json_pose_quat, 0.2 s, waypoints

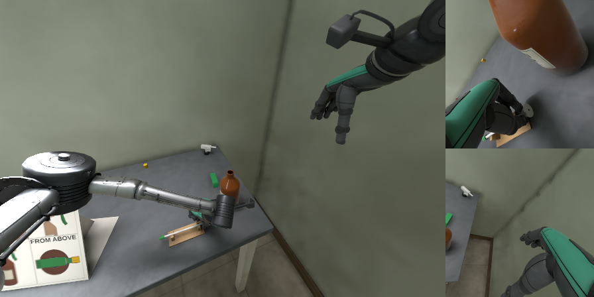R 443 -211 1254, 0 0 -100, 100 0 0, 96, tips 15 -12 123, 21 106 124, 4 106 125, -13 107 122, -28 104 102. L 394 97 886, -12 19 -97, -86 -50 1, 0, tips 15 -38 125, 17 -51 125, 6 -44 68, -10 -40 60, -21 -39 55. Base. Camera 107 6 1414, 82 6 -58, 7 -100 0
{"right": {"position": [0.443, -0.211, 1.254], "rotation": [0.000, 0.707, 0.707, 0.000], "gripper": 0.096, "thumb": [0.015, -0.012, 0.123], "index": [0.021, 0.106, 0.124], "middle": [0.004, 0.106, 0.125], "ring": [-0.013, 0.107, 0.122], "little": [-0.028, 0.104, 0.102]}, "left": {"position": [0.394, 0.097, 0.886], "rotation": [0.055, -0.861, 0.495, 0.101], "gripper": 0.000, "thumb": [0.015, -0.038, 0.125], "index": [0.017, -0.051, 0.125], "middle": [0.006, -0.044, 0.068], "ring": [-0.010, -0.040, 0.060], "little": [-0.021, -0.039, 0.055]}, "base": [0.000, 0.000, 0.000]}

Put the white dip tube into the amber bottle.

{"left": {"position": [0.394, 0.097, 0.892], "thumb": [0.015, -0.045, 0.122], "index": [0.018, -0.046, 0.124], "middle": [0.006, -0.044, 0.066], "ring": [-0.010, -0.041, 0.058], "little": [-0.021, -0.040, 0.054]}}
